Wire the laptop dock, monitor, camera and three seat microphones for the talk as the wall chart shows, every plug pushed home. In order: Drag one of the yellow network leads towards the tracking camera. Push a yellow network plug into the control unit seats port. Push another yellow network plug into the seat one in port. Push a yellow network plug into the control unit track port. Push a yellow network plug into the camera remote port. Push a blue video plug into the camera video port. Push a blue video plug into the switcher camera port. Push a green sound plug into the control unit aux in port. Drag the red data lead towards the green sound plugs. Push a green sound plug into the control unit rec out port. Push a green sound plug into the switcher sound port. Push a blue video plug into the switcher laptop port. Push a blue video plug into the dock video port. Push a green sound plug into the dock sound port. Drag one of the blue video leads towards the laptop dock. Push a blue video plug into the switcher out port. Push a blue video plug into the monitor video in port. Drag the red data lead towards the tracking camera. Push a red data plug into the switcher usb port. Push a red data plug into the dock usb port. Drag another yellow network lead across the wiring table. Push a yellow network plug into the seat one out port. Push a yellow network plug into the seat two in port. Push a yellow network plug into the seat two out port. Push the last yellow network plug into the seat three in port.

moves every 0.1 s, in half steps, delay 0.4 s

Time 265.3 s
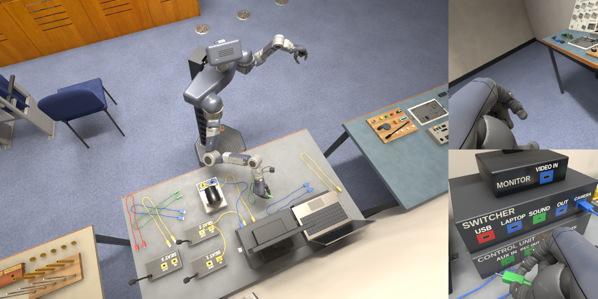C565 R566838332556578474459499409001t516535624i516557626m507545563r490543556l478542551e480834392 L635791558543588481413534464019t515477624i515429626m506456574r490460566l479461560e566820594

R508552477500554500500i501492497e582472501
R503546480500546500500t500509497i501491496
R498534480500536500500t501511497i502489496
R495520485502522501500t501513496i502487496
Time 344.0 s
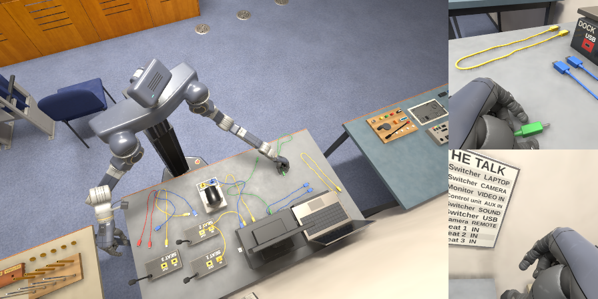C565 R397751258530588464488466407016t515525624i515569625m506543574r490540566l479539559e344780316 L601866380516579441403500474012t515473624i515434625m506456574r490460566l479461559e501808443

Lt500495500i501505500
Lt500495498i501505498
Lt500489496i501511496m500500498r500500498l500500498
Lt501482493i503517493m500500497r500500497
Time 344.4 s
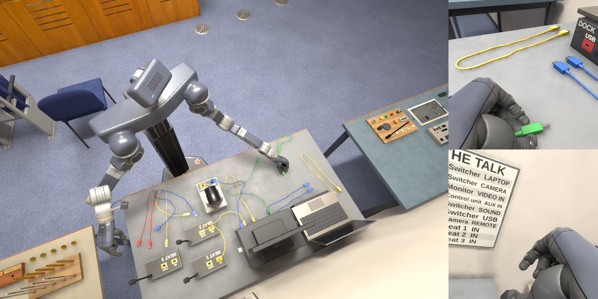C565 R397751258530588464488466407016t515525624i515569625m506543574r490540566l479539559e344780316 L601866380516579441403500474003t516467625i516440626m506456574r490460566l479461559e501808443

Lm500500497l500500497
Lt501482493i503517493m500500497r500500497
Lm500500497r500500497l501499498
Lt501483494m500500497l501499498
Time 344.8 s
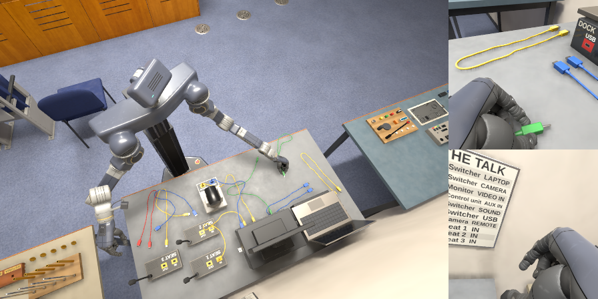C565 R397751258530588464488466407016t515525624i515569625m506543574r490540566l479539559e344780316 L601866380516579441403500474001t516466625i516442625m506456574r490460565l479461559e501808443

Lm500500497r500500497l500499498
L498488501
L498464501m500500497r500499497l500500498
L495430498498502501500t501488496i502512496m500500497l500499498
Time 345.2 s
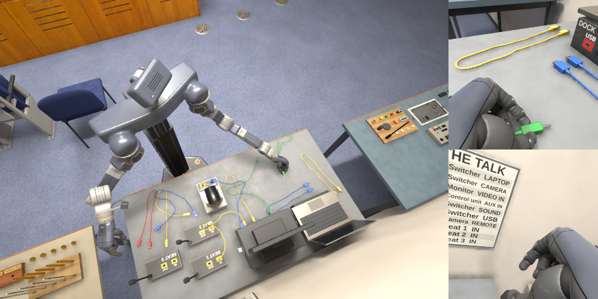C565 R397751258530588464488466407016t515525624i515569625m506543574r490540566l479539559e344780316 L601866380516579441403500474000t516464624i516442625m506456570r490460562l479461556e501808443

L490406495t500492498i501507498r500499498e493500520
L481392488496502501500i502508497m500499497r500499498l500499498e496500519
L474388482495502504500t501490497i502511496
L464392473492504507500t502487496i502513496r499499499
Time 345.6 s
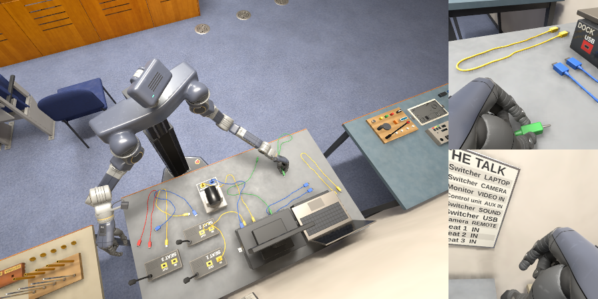C565 R397751258530588464488466407016t515525624i515569625m506543574r490540566l479539559e344780316 L601863380516579441404500474000t515464624i516442625m506456567r490460559l479460554e500809444

L457396467492504512500t502485495i502514495r499498499
L447408456489506515500t502483494i502515494e521488498
L439420446487506518500t503482493i503517493r500499500
L431436436489504521500
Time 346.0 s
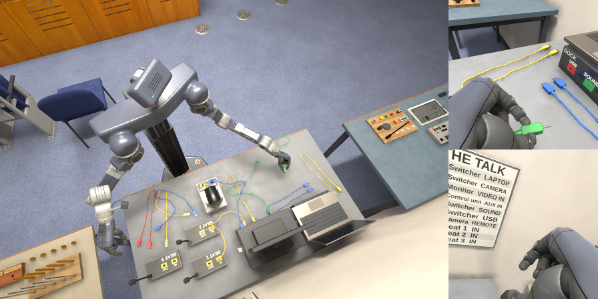C565 R397751258530588464488466407016t515525624i515569625m506543574r490540566l479539559e344780316 L597841378514578439403497475002t515465624i516442625m506455563r490458556l478458551e499809447

L425454428490504523500
L423480422489502521500t502483494e513496473
L424506418491500521500e506500472
L426530419494498519500t502488497i501512496e500504466
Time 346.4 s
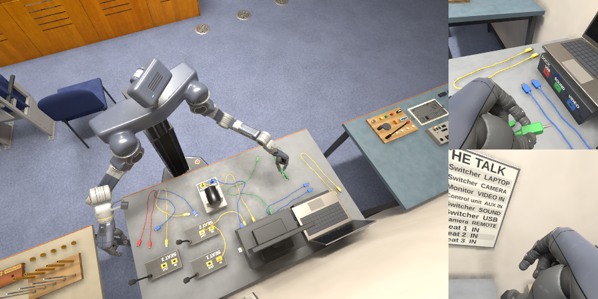C565 R397751258530588464488466407016t515525624i515569625m506543574r490540566l479539559e344780316 L585821368504574433403486479001t515465624i516442625m506455563r490457556l478458551e501808446

L434548422498496516500t502493498i500508497e497506463
L444566425501494513500e495506464
L454580430504492509500e494502462
L466590438506490504500t502490497e496500461
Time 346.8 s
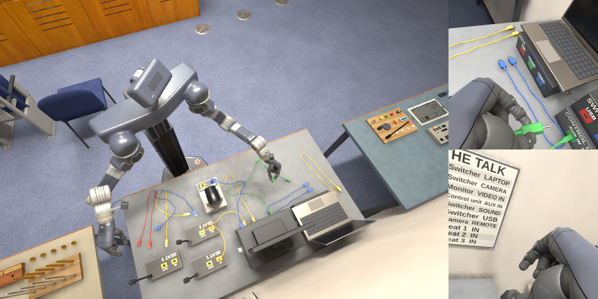C565 R397751258530588464488466407016t515525624i515569625m506543574r490540566l479539559e344780316 L568816351492568427407469481001t515464624i517442625m506455563r490457556l478458551e504807440

L477596445508488499500t501488497i501510497e501498457
L486596447509488496500t502487496i502512496e507492450
L498592449509490495500t502485495i503514495e513484444
L510578458506492493500t502484494i503516494
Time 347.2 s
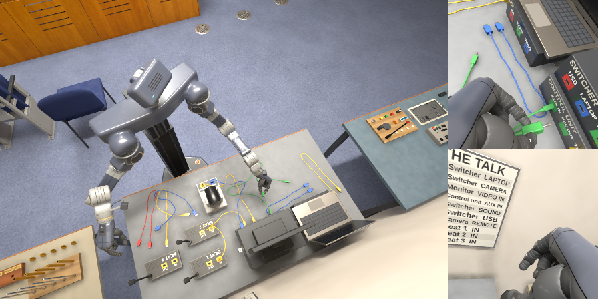C565 R397751258530588464488466407016t515525624i515569625m506543574r490540566l479539559e344780316 L556830334488568427411460477002t516465624i516442625m506455563r490457556l478458551e503808432

L513552467t502483494i503518493
L511526479501498497500
L505510492
L503500501t502486495i501516494
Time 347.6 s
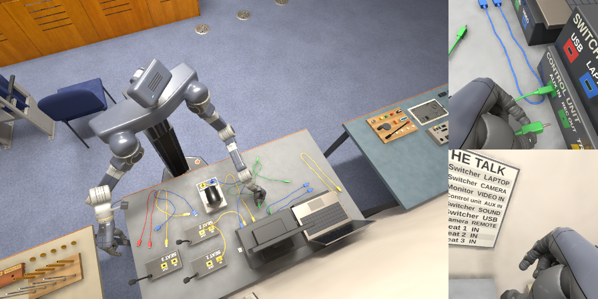C565 R397751258530588464488466407016t515525624i515569625m506543574r490540566l479539559e344780316 L553851322495572431413463467001t516464624i516441625m506455563r490457556l478458551e504806422

Lt501492497i500510496
Lt501493498i500508497
hold
hold
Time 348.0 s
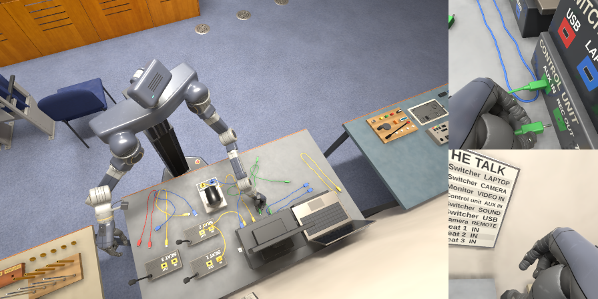C565 R397751258530588464488466407016t515525624i515569625m506543574r490540566l479539559e344780316 L555859316498574432413466465001t516464624i517442626m506455563r490457556l478458551e505804415

hold
L501498504
hold
hold
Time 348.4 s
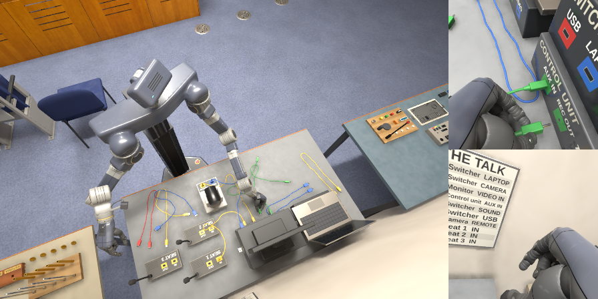C565 R397751258530588464488466407016t515525624i515569625m506543574r490540566l479539559e344780316 L555859316498574432413466465002t516465624i516442625m507455563r490457556l478458551e505804415

hold
L503500497505500502500
L507502489508500503500
L508500486505502502500
L507500489505502502500
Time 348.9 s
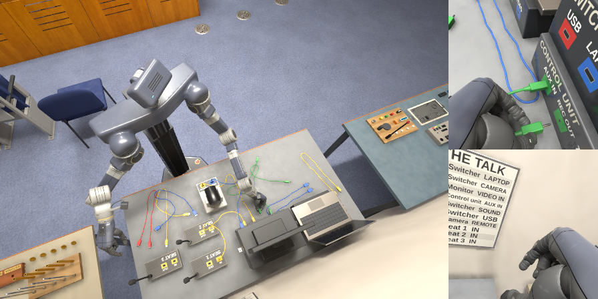C565 R397751258530588464488466407016t515525624i515569625m506543574r490540566l479539559e344780316 L555859316498574432413466465002t516465624i516442625m506455563r490457556l478458551e505804415

L506498493
L504498494
L504498494
L503498492
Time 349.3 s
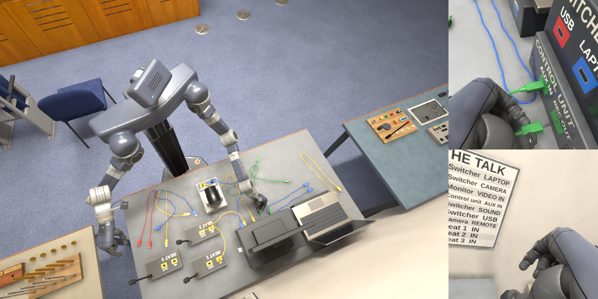C565 R397751258530588464488466407016t515525624i515569625m506543574r490540566l479539559e344780316 L556860314497576435413465464002t516465624i516442625m506455563r490457556l478458551e507801411

hold
hold
Lt502490497i501510497
Lt503488496i502511496
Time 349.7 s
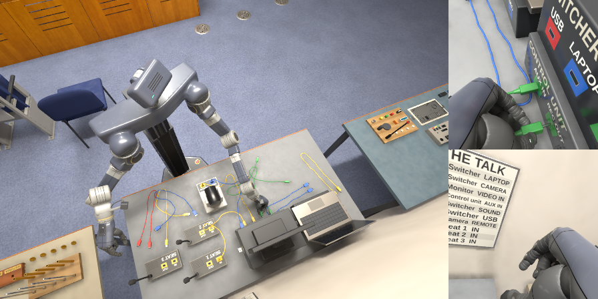C565 R397751258530588464488466407016t515525624i515569625m506543574r490540566l479539559e344780316 L557860312496577436413466464002t516465624i516442625m507455563r490457556l478458551e508799408

Lt503484494i503515494m500500501
L502496495t504476491i505523490l500500501
L503494492t504472488i505528487
L504494488
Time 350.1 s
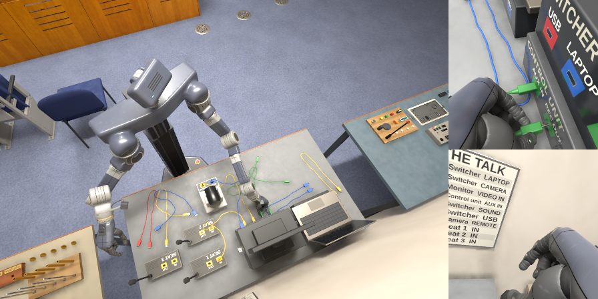C565 R397751258530588464488466407016t515525624i515569625m506543574r490540566l479539559e344780316 L558860312496577437413465464002t515465624i516442625m506455563r490457556l478458551e508799407

L502496484m500500499
L500498483l500500499
L501494480
L500494478
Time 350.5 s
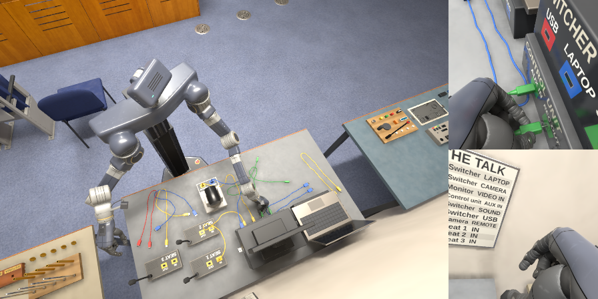C565 R397751258530588464488466407016t515525624i515569625m506543574r490540566l479539559e344780316 L558860311496577437414466463000t515463624i516442625m507455563r490457556l478458551e508798406

L499496475
L501496474t509474488i506529486l501500500
L500496478t507473488
L498496484
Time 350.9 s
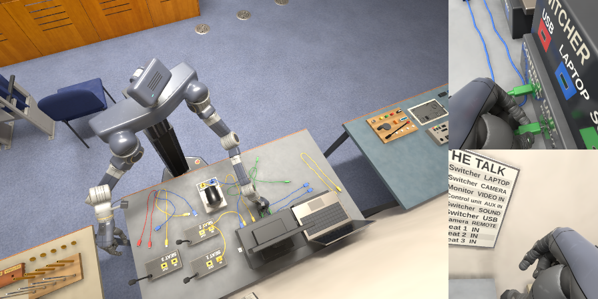C565 R397751259530588463488465407016t515525624i515569625m506543574r490540566l479539559e344780316 L558860310496578437414466462000t513463624i516442625m507455562r490457556l478458551e509797403

hold
hold
hold
L497498493
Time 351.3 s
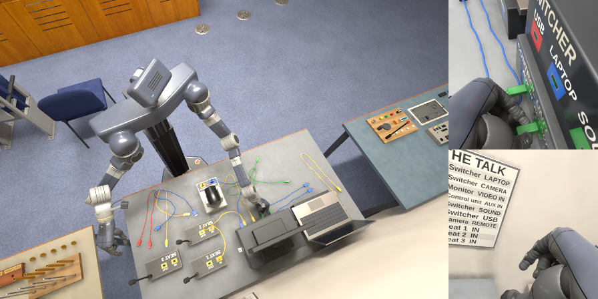C565 R397751258530588464488466407016t515525624i515569625m506543574r490540566l479539559e344780315 L559859308496578437414466462000t511462623i516441626m507455562r490457556l478458551e509795401

L497498497497502499500
L496498501
L498498505
hold
L497498503
